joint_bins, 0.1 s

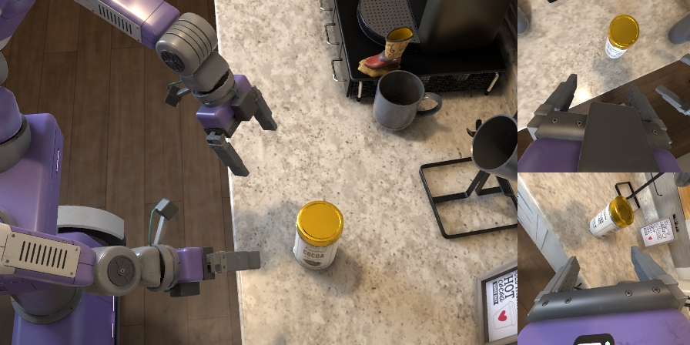R joints 18 6 1 124 84 14 -2, 506 -257 144, 77 24 -60, 64 -29 71, 94. L joints -28 37 5 76 -24 50 6, 559 -78 208, 41 -27 -87, -54 -84 0, 94. Torso joints 195. Camera 511 -663 1099, 5 51 -86, 100 -9 0

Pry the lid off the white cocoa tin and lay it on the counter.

129 134 127 130 158 139 112 255 131 129 130 130 129 121 123 255 128
